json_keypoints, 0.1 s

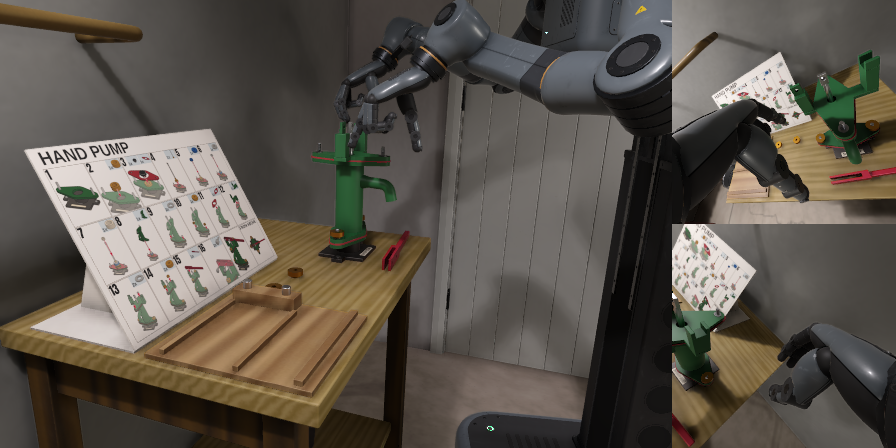R 508 -192 265, -2 16 -99, 99 13 0, 38, tips 17 19 123, 26 74 125, 6 74 125, -13 40 66. L 432 117 235, 4 -6 -100, -99 -11 -3, 69, tips 17 11 122, 29 -104 124, 6 -44 75, -13 -40 67. Base. Camera 396 1016 326, 13 -96 -26, -99 -14 1
{"right": {"points": [510.6, -211.8, 383.6, 478.7, -195.8, 265.3, 536.7, -188.4, 265.2], "thumb": [17.0, 19.3, 123.0], "index": [26.0, 74.1, 125.0], "middle": [5.6, 74.4, 124.8], "ring": [-13.1, 40.4, 66.4]}, "left": {"points": [427.1, 124.3, 354.9, 387.6, 112.0, 233.8, 475.7, 122.1, 236.6], "thumb": [16.8, 11.4, 122.2], "index": [28.8, -104.0, 124.2], "middle": [5.6, -43.6, 74.6], "ring": [-13.1, -40.3, 66.9]}, "base": [0.0, 0.0, 0.000]}

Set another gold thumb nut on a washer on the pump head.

{"right": {"points": [510.7, -211.6, 383.6, 478.8, -195.6, 265.3, 536.8, -188.1, 265.1], "thumb": [17.0, 19.4, 123.0], "index": [26.1, 74.1, 125.0], "ring": [-13.2, 40.4, 66.5]}, "left": {"points": [449.0, 132.4, 333.1, 416.5, 124.5, 212.6, 486.9, 124.7, 214.2], "thumb": [16.7, -3.4, 123.8], "index": [27.8, -91.9, 124.8], "middle": [5.6, -43.6, 74.2], "ring": [-13.1, -40.3, 67.0]}}
